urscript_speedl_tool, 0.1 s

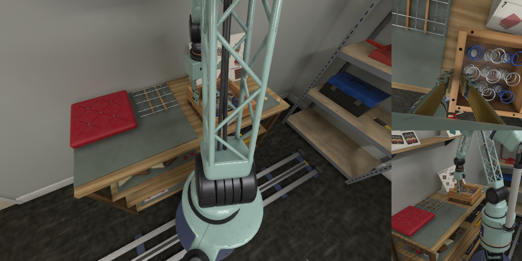R 22 551 605, 0 100 0, 88 0 48, 21. Base. Head -58 54. Camera 687, 0 81 59, 100 0 0

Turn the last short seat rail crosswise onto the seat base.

speedl(in_tool([-0.002, -0.001, 0.022, 0.00, 0.00, 0.00]), a=5)
rq_move(241)
set_base([0.000, 0.000, 0.00])
set_head([0.00, 0.00])
